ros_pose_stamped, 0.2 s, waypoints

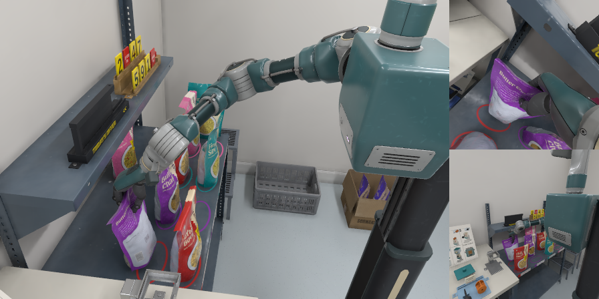R 574 -5 210, -4 1 -100, 100 5 -4, 3, tips 16 46 122, 22 64 128, 4 65 127, -13 65 121, -28 83 110. Base. Camera 301 646 850, 6 -83 -55, -99 -11 5
pose: {position: {x: 0.5736, y: -0.0049, z: 0.2097}, orientation: {x: -0.691, y: -0.723, z: 0.013, w: 0.017}}
gripper: {position: 0.0032}
thumb: {thumb_x: 0.0161, thumb_y: 0.0462, thumb_z: 0.1217}
index: {index_x: 0.0223, index_y: 0.0635, index_z: 0.1280}
middle: {middle_x: 0.0041, middle_y: 0.0654, middle_z: 0.1266}
ring: {ring_x: -0.0126, ring_y: 0.0652, ring_z: 0.1214}
little: {little_x: -0.0280, little_y: 0.0830, little_z: 0.1095}
base: {forward: 0.0000, left: 0.0000, turn_left: 0.000}

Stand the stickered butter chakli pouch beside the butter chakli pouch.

pose: {position: {x: 0.5438, y: -0.0081, z: 0.3697}, orientation: {x: -0.690, y: -0.723, z: 0.022, w: 0.025}}
gripper: {position: 0.0007}
thumb: {thumb_x: 0.0188, thumb_y: 0.0582, thumb_z: 0.1166}
index: {index_x: 0.0213, index_y: 0.0538, index_z: 0.1249}
middle: {middle_x: 0.0039, middle_y: 0.0607, middle_z: 0.1254}
ring: {ring_x: -0.0124, ring_y: 0.0657, ring_z: 0.1221}
little: {little_x: -0.0280, little_y: 0.0836, little_z: 0.1096}
base: {forward: 0.0000, left: -0.0005, turn_left: 0.000}
